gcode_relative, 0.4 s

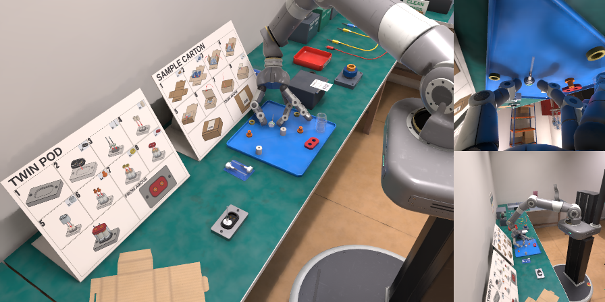R 479 -307 29, -17 60 -78, -98 -18 7, 30, tips 0 -28 176, 30 124 157, 0 26 178, -30 122 160. Camera 289 750 880, 23 -69 -68, -95 -31 -1

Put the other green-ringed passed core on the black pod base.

G91 G1 X0.0 Y0.0 Z0.0 A0.0 B0.0 C0.0 S18.4
M100 (thumb) 0.0 6.5 -0.2
M100 (middle) 0.0 -6.7 0.1
